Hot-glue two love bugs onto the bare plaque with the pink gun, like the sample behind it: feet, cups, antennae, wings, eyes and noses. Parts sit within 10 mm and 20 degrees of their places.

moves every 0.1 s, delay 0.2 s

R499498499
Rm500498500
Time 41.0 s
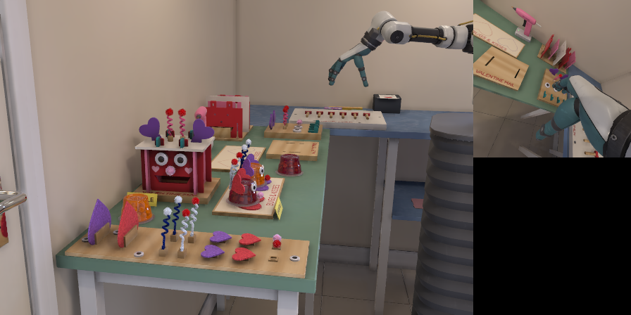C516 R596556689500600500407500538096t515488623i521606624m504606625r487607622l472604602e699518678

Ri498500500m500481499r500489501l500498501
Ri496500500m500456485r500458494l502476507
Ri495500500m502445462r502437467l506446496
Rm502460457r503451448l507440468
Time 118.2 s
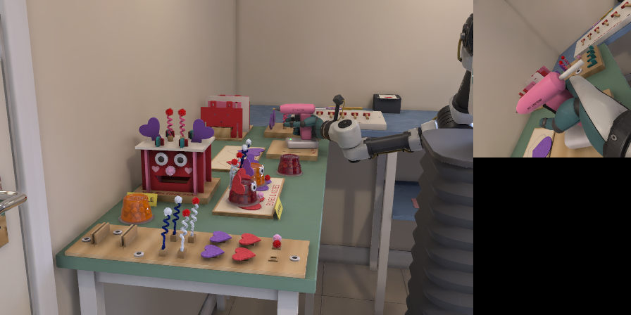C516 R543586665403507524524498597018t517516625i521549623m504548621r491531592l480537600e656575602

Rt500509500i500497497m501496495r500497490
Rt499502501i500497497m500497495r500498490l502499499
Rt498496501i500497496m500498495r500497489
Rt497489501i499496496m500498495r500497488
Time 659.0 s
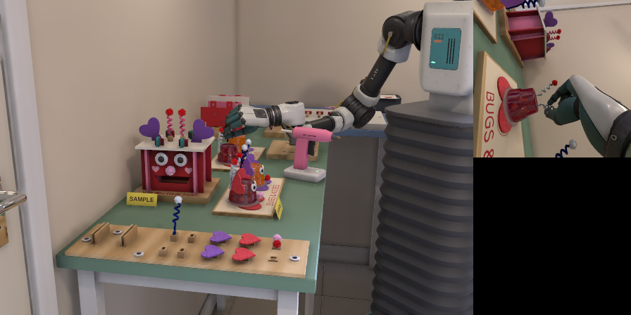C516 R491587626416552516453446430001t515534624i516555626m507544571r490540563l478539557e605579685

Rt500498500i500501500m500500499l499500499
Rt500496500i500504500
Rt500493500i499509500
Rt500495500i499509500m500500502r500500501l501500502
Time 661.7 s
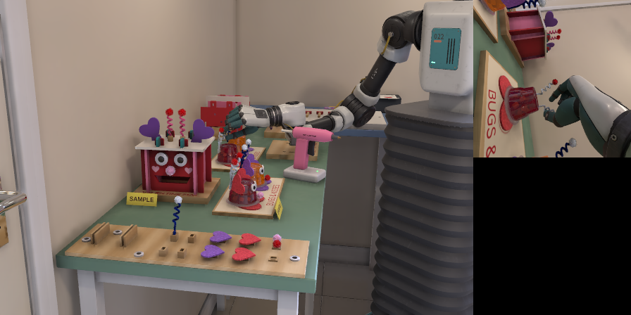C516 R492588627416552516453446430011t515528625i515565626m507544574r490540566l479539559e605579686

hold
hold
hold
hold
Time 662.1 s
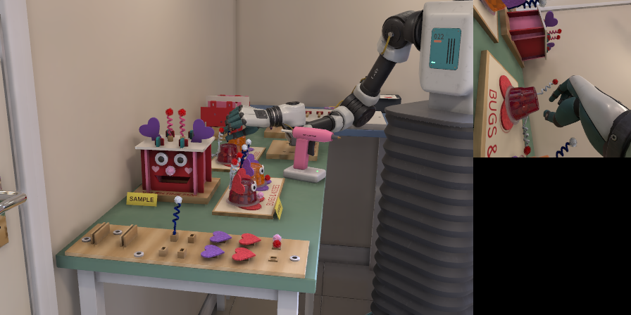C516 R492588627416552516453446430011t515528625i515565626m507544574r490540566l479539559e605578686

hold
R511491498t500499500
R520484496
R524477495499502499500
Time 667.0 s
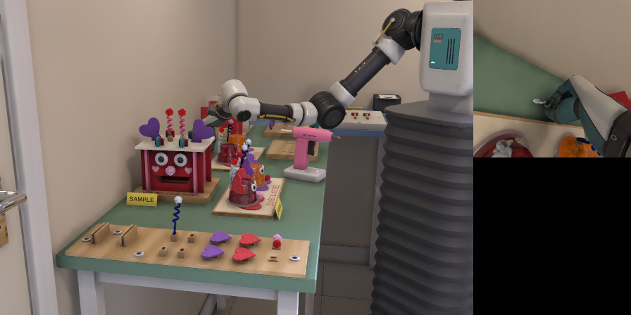C516 R475606643503600507413499549002t515535625i516559627m507544574r490540566l479539559e572573650

Rt500505499i499492498m500500497r500500497l501501497
Ri498492497m500500497r500500497l501500498
Ri500493498m500500497r500500497l500500498
Rt501505498i501495498m500500497l500501498
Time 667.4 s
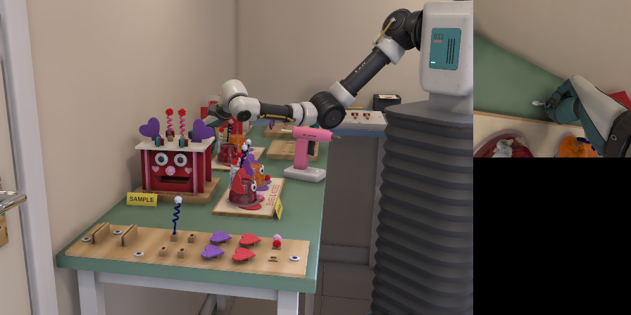C516 R475606643503600507413499548000t515535624i516556626m507544571r490540562l479540556e572573650

Rt501504499i501496499r500501499
R502498500500499500500t500503499i500497499m499500500r500501500l500500501
R500496498501497500500m500500502r500500502l500499502
R498494496501492500500i500498499l500499502
R494494492500487500500t501502499m500500502r499500502l500500502
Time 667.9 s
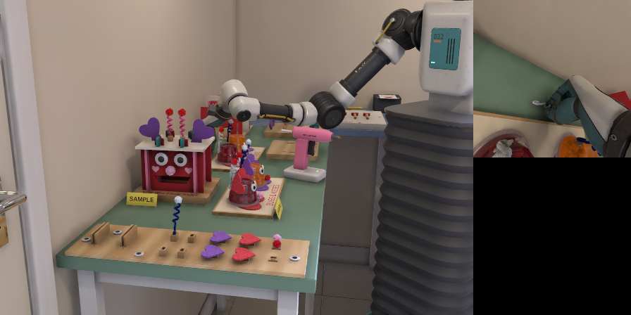C516 R475606643503600507412500548001t515534624i516556626m506544567r490541560l479540554e572573650

R493496490500483500500m500500502
R491497489500481500500t501505499i501495498r500500501
R491498489500480500500t501509498i502491497m500500499r500500499l500500499
R491497489499480500500t501514496i502487495m500500497r500500497l501501498
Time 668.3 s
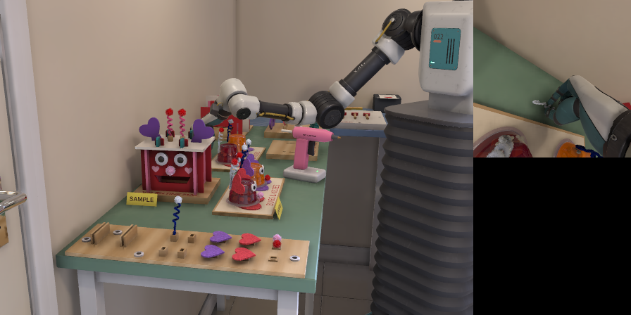C516 R473605641503600508406500535001t515534624i516556626m506544570r490541562l478540557e571572651

R493499490499484500500i502487495
R496501493500489501500i502488496m500500497r500500497l501501498
R498502497500494501500t501511496i502489496m500500497r500501497l500500498
Rt501510497i501490497m500500497l500500498
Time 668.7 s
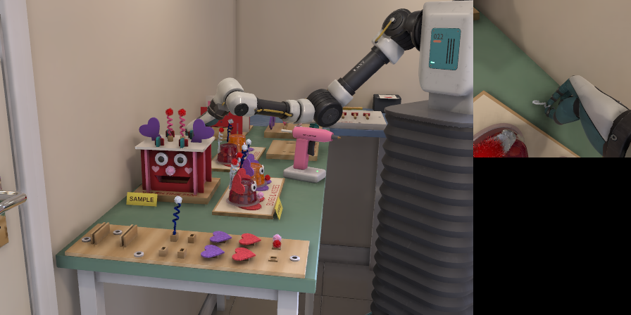C516 R469605637501600508401500511000t515535624i516555625m507544568r490541560l479541555e570571651

R501498500t501508498i501492497m500500497r500501498l500500498
R502498500500500500500t501507498i501493498m500501498r500501498l500501498
Rt501506498i501495498r500501499l500501499
Rt501504499i501497499
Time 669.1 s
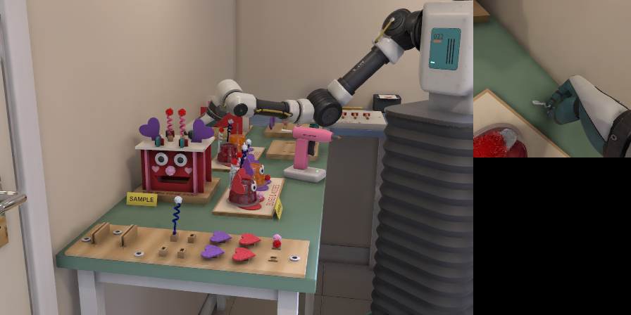C516 R468606636500600508400499505000t515535624i516555625m507544565r490542558l478541552e570571651

Rt500501500i500499500m500499501r500500501l500499501
Rt500499500i500501500
Rt500497500i499503500
Rt500495500i499505500
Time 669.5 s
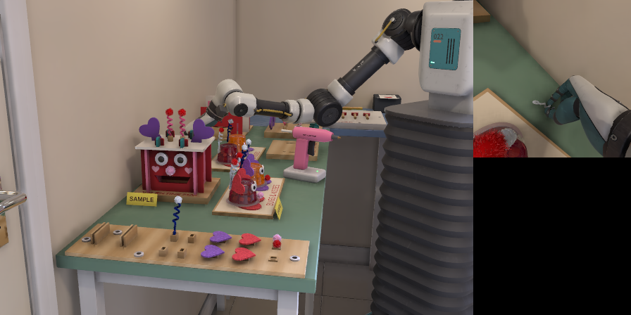C516 R468606636500600509400500505001t515534624i516555626m507544564r490542557l478541552e570571651

R501498499t500492500i499511500m500500502r500500502l501499502
Rt500494500i499512500r500500504l501498503
Ri499511499m500499507r500500504l501499505
Rt501500500i499504500r500500504
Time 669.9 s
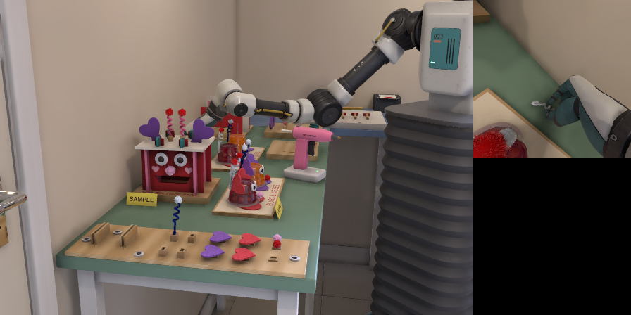C516 R468606636500600509400500505008t515529624i516561625m507544565r490542558l478540553e570571651

Ri500498500m500501504l500500503
Rm500500502r500500502
Rm499500502l500500502
R501496500r500499501
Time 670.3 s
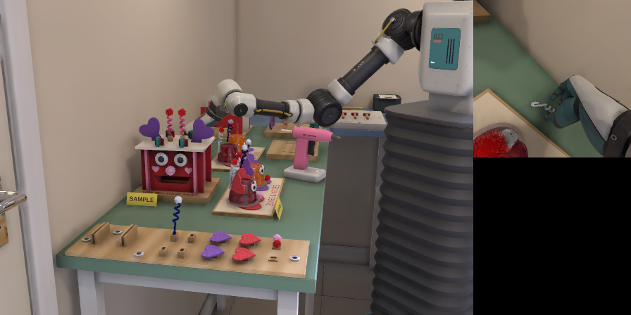C516 R468606636500600509400500505015t515526624i515568625m507544572r490542563l479539558e570571651

R502484499
R502471499t500501500m500501501r500499501
R502465498
R502469498r500499501
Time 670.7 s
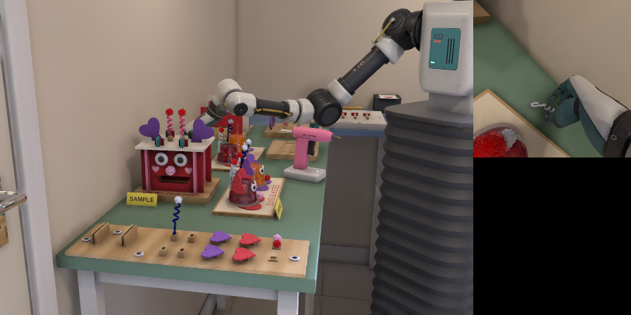C516 R468605636500600508400500505014t515527624i515567625m506543573r490541565l478539560e570570651

R502480498
hold
hold
hold
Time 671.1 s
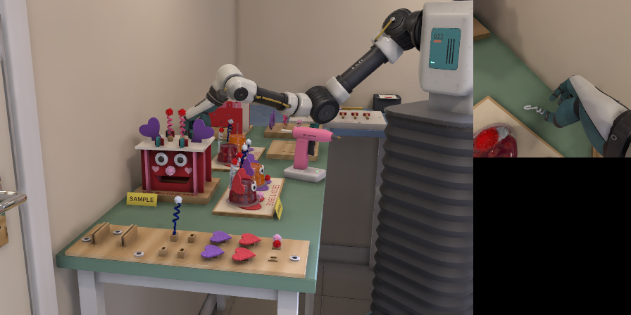C516 R469594635500600509400499505013t515527624i515567625m506544574r490540566l479539560e567568652

R507484498495497496500t500487500i500512500
R514468494488493492500t500475500i500524500
R522451486482488490500t500477500i500523500
R528446477478485489500i500513500
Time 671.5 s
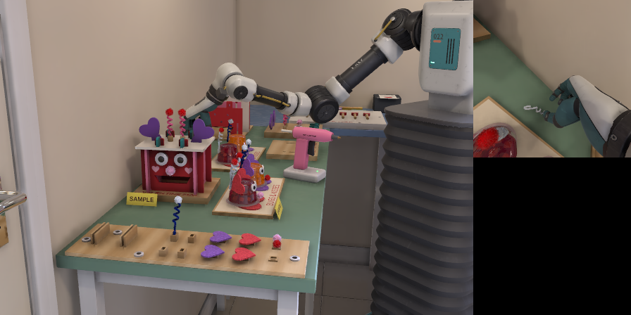C516 R470591635503600505400503503023t515521625i515574625m506544574r490540566l479539560e566566655

R532444469474483489500
R534448465471483490500t500498500
R539461467470482490500
R545473471469482489500
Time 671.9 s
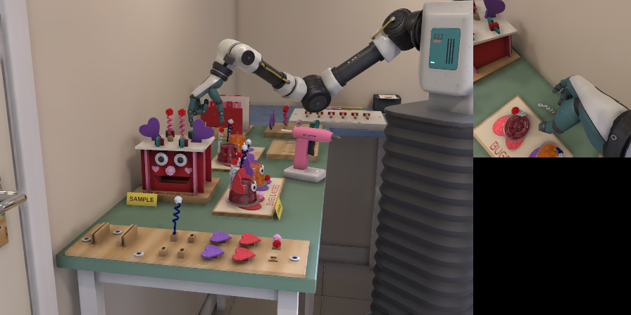C516 R479575627516597482402513485051t515502625i515592625m506544574r490540566l479539560e563560665

R551487479470482487500
R557498485472483486500
R560510490474486485500
R561520493476490485500
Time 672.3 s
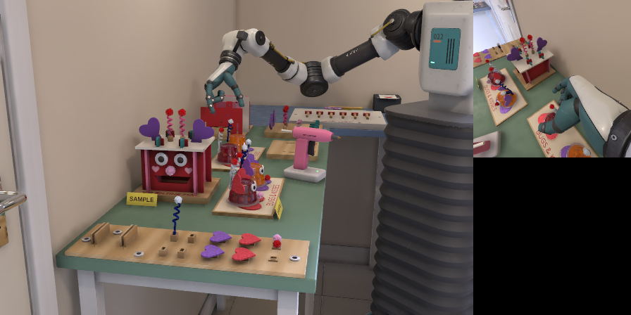C516 R495563615535582454411515458052t515501625i515592626m506544574r490540566l479539560e566550685

R559529494477495484500
R556541492477500485500
R550547488475504486500
R542544479472505489500
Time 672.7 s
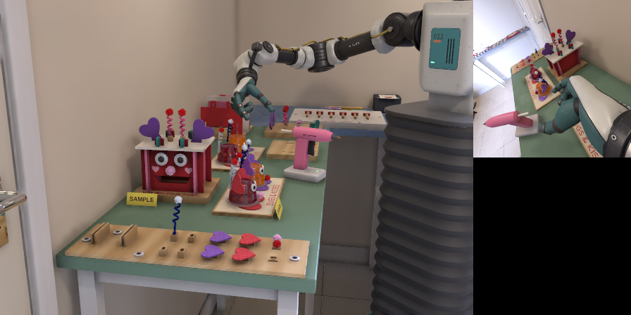C516 R518569611557556439422515440052t515501625i515592626m506544574r490540566l479539560e574533704

R533534471471504492500
R525521467475502496500
R518512471482500498500
R510504482
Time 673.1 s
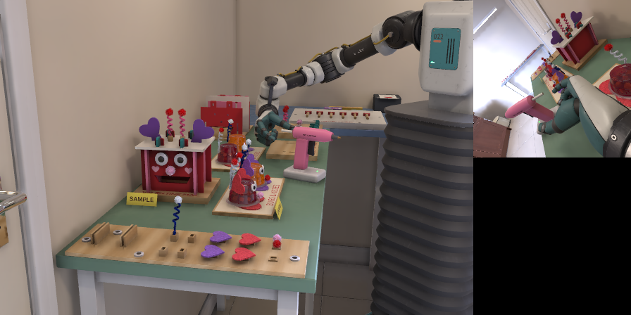C516 R536585602560518422420504440052t515501625i515592626m506544574r490540566l479539560e587555701

R504501493497500500500
hold
R500499500
hold
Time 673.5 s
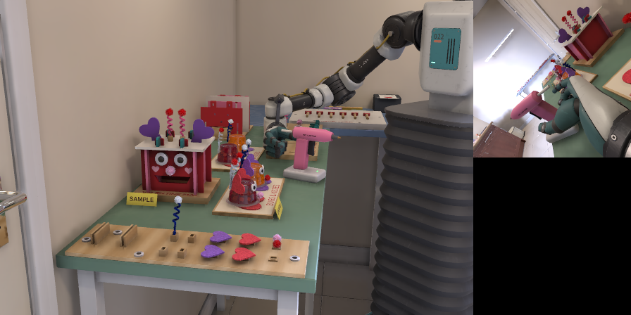C516 R539587596560508420420497440052t515501625i515592626m506544574r490540566l479539560e590562697

Ri506501500m500497504r500498505l501499505
Rm499502509r499502509l501502508
Rm499504510r498502510l499501508
Rm499505510r498503510l498502508
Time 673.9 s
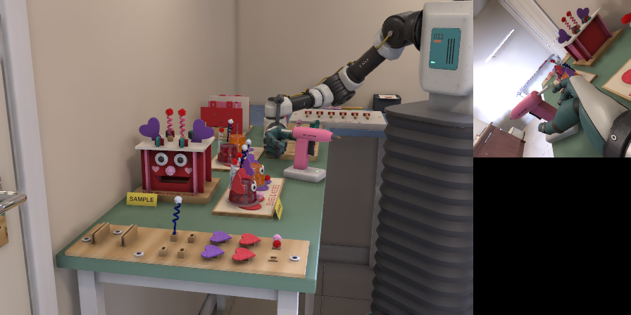C516 R539587596560508420420497440052t515501625i517592626m506543575r490539567l479539561e590562697

Rm500506510r499504510l498503508
Rm500507510r500505510l499504508
Rm500508509r500506509l499505508
Rm500509509r500507509l500506508
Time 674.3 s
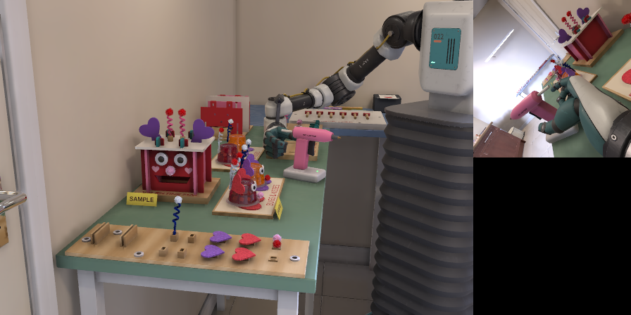C516 R539587596560508420420497440055t515501625i521593626m505549591r488543582l477542574e590562697

Rm500510508r500508509l500507507
Rm500511508r500509508l500505506
Rm499512507r500510508l500503505
Rm499512506r500511507l500502504
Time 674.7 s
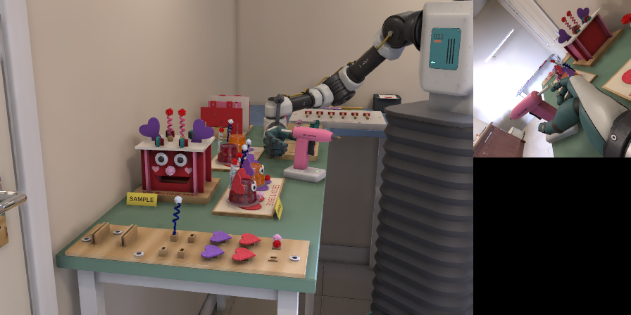C516 R539587596560508420420497440061t515501625i521593626m505561602r488553595l477549584e590562697

Rm500509505r500512507l501502504
Rm500506505r500510506l501502504
Rm500504504r500507505l500502504
Rm500504504r500505504l500502504
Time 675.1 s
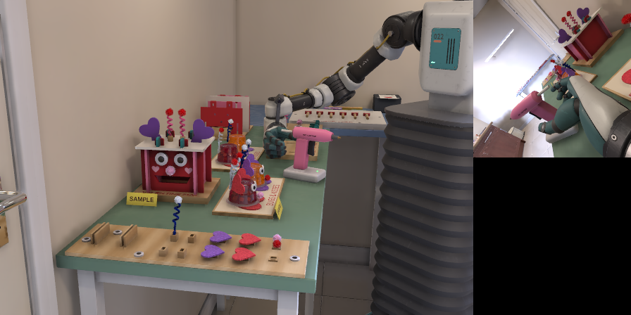C516 R539587596560508420420497440067t515501625i521593626m504574610r488565603l477552589e590562697

R501499498m500504504r500504504l500502504
Rm500504504r500504504l500502504
Rm500504504r500504504l500503504
R500499499m500504504r500504503l500503503
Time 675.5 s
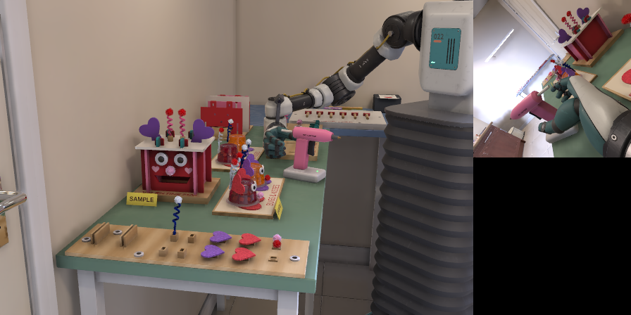C516 R539587596560508420420497440070t515501625i521593626m504579616r488573610l477555594e590562697

Rm500504503r499504503l500504503
Rm500504503r499504503l500503503
Rt500498500i500502500m500503502
Rt500494500i500506500m500507502r500505503l500503503
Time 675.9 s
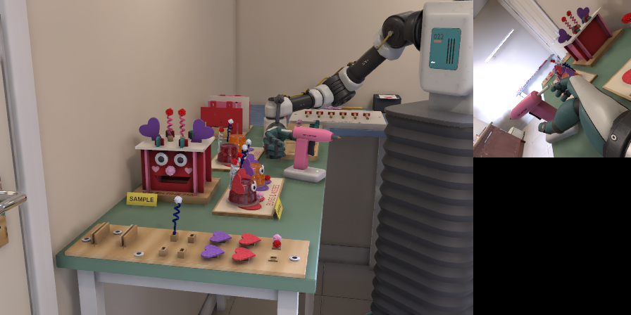C516 R539587596560508420420497440073t515501625i521593626m504585621r488579615l477559600e590563697

Rt500490499i500510499m500512502r500511504l499514506
Rt500489499m500513502r500520505l497530505
Ri500506499m500512502r500520503l496537499
Rm500508500
Rm500504500r500505500
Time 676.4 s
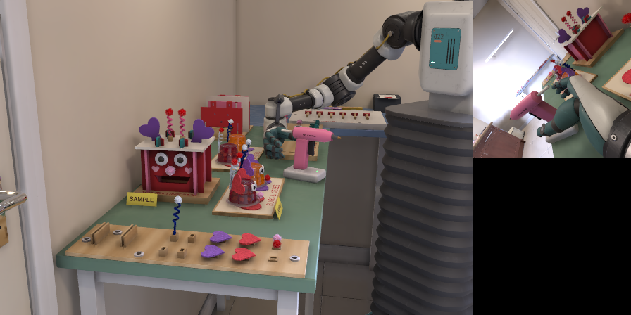C516 R539587596560508420420497440094t515492624i521602625m504599625r488593621l476576607e590563697

Rr500502500l499505498
hold
hold
hold
hold
